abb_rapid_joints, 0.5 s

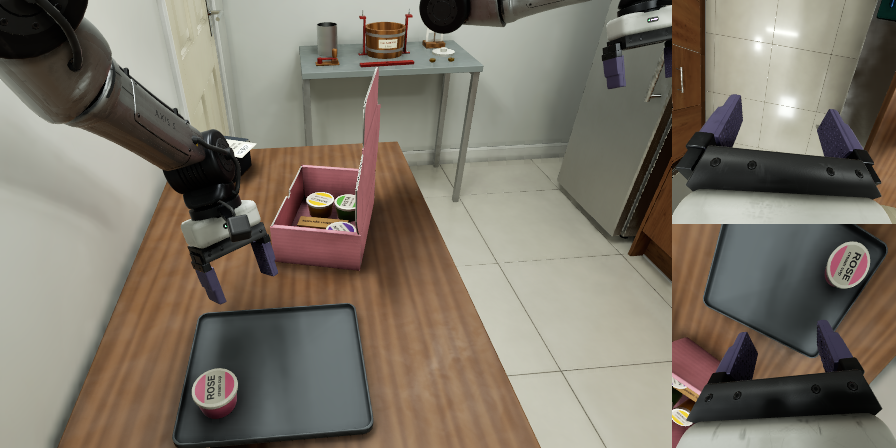R joints -27 55 -75 100 -45 -60 136, -40 -349 961, 36 -18 -92, -42 -91 1, 75. L joints 1 11 -4 108 27 -86 126, 451 219 1140, 33 -30 -89, -86 -49 -15, 94. Torso joints 733. Base. Camera 284 -740 1401, -34 74 -58, 92 40 -1
T_ROB_R: MoveAbsJ [-27.5,54.5,-75.2,100.0,-44.7,-60.0,136.2], vmax, fine, tool0;
T_ROB_R: g_MoveTo 74.6;
T_ROB_L: MoveAbsJ [0.8,11.1,-3.5,108.1,26.8,-85.8,126.5], vmax, fine, tool0;
T_ROB_L: g_MoveTo 94.0;
Set_torso [733.2];
Set_base [0.0,0.0,0.0];

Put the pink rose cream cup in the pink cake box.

T_ROB_R: MoveAbsJ [-28.0,60.1,-70.5,90.6,-45.1,-50.2,153.7], vmax, fine, tool0;
